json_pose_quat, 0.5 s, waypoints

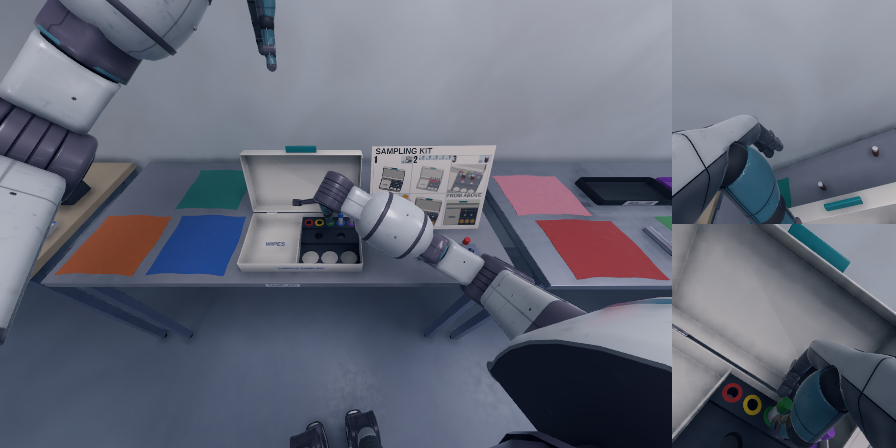R 662 -126 83, 5 -2 -100, 97 -24 5, 27, tips 21 35 153, 30 82 155, 6 82 154. L 785 -22 530, -1 0 -100, -100 0 1, 119, tips 22 14 152, 30 -130 154, 6 -130 154. Base. Head -14 50. Camera 130 -19 674, 62 -15 -77, -24 -97 0
{"right": {"position": [0.662, -0.126, 0.083], "rotation": [0.021, 0.788, 0.615, 0.013], "gripper": 0.027, "thumb": [0.021, 0.035, 0.153], "index": [0.030, 0.082, 0.155], "middle": [0.006, 0.082, 0.154]}, "left": {"position": [0.785, -0.022, 0.530], "rotation": [0.001, 0.706, -0.708, -0.002], "gripper": 0.119, "thumb": [0.022, 0.014, 0.152], "index": [0.030, -0.130, 0.154], "middle": [0.006, -0.130, 0.154]}, "base": [0.000, 0.000, 0.000], "head": [-0.244, 0.873]}

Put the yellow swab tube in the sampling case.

{"right": {"position": [0.658, -0.127, 0.113], "gripper": 0.026}, "head": [-0.245, 0.873]}
